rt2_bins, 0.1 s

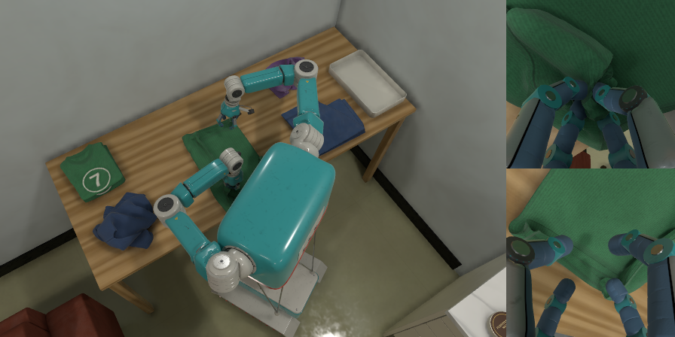R 422 -324 890, 10 17 -98, 47 86 20, 44, tips 0 -28 123, 28 0 123, 0 29 123, -29 0 123. L 258 -101 832, 0 0 -100, -47 -88 0, 2, tips 0 8 124, 10 0 124, 0 -8 125, -8 0 125. Base. Camera -181 492 2351, 24 -41 -88, -86 -50 0

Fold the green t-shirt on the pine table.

0 128 128 128 128 128 128 167 128 128 128 128 128 128 128 128 128 128 128 128 128 129 127 128 128 128 255 128 128 128 128 128 128 128 128 128 128 128 128 128 128 128
